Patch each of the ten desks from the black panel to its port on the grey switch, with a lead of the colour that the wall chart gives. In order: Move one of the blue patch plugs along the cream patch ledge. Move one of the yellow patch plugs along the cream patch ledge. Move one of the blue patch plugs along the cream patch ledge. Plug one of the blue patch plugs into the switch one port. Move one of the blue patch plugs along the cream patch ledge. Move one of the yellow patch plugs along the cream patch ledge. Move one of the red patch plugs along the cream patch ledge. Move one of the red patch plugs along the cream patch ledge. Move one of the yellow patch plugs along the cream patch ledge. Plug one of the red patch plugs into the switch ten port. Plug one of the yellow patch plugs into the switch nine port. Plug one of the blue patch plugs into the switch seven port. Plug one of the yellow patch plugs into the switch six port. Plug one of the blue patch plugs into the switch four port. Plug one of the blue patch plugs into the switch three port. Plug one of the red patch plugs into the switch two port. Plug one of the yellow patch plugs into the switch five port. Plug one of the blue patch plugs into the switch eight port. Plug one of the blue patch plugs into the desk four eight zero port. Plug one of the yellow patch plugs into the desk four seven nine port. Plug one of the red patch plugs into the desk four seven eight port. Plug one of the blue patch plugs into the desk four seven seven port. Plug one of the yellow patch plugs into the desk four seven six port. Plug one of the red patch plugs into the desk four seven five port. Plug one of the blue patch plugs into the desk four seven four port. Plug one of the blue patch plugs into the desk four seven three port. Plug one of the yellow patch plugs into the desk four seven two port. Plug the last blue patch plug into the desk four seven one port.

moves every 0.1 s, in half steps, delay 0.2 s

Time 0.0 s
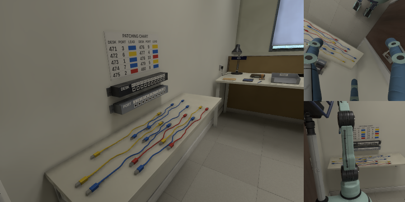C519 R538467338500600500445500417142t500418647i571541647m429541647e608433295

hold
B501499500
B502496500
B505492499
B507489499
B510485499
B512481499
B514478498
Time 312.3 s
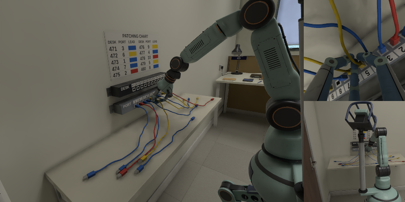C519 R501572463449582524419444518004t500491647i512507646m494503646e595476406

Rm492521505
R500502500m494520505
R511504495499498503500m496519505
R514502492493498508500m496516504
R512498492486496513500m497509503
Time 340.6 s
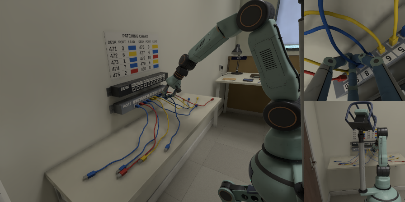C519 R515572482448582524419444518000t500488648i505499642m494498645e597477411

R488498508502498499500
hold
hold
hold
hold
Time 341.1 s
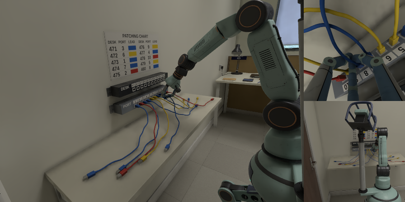C519 R514572482448582524419444517000t500488648i505499642m493498646e596477411

hold
hold
Ri508508505
hold
hold
R493500503i504503501
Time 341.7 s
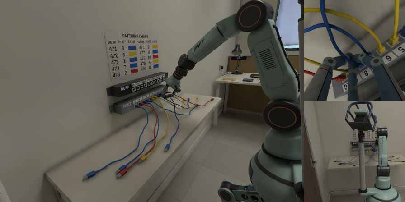C519 R514572482448582524419444517001t500488648i506500643m493498646e596477411

hold
hold
hold
hold
hold
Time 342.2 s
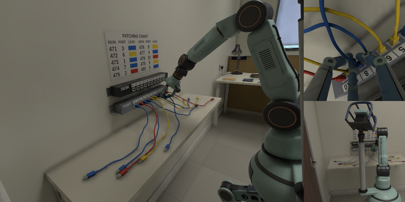C519 R514572482448582524419444517005t500488648i511506646m494498645e596477411

R501500497
R510502493499500503500
R518502492494498505500
R522502490489498509500
R516500493488498512500
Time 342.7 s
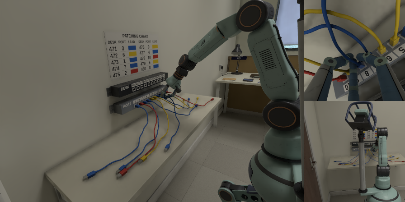C519 R516572482447582523420443518005t500490647i512508646m493503647e598476410

R509498496488498512500m503501499
R504498498
Rm502500499
R500500500500498500500
hold
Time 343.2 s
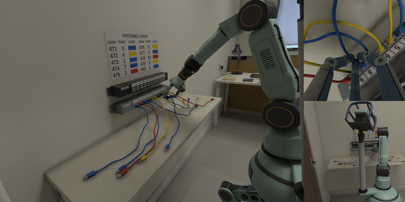C519 R519572480440579515424439522005t500492647i513507646m495506647e599476411

hold
hold
Ri510506500m499498500
Rm498498500
Ri510506500
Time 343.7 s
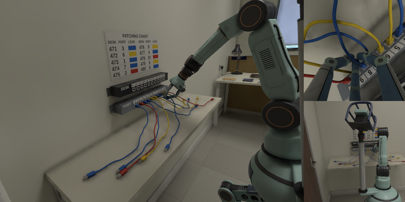C519 R519572480440579514424439521005t500492647i513507646m495506647e599476411

Ri507504500
hold
Ri503502501
hold
hold
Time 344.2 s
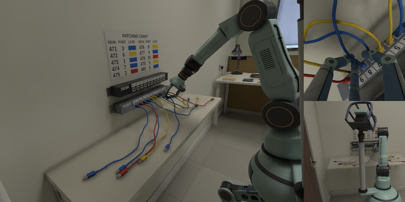C519 R519572480440579514424439521013t500492647i524514646m493505647e599476411

hold
hold
R508488503
R515474504
R516458497500498500500
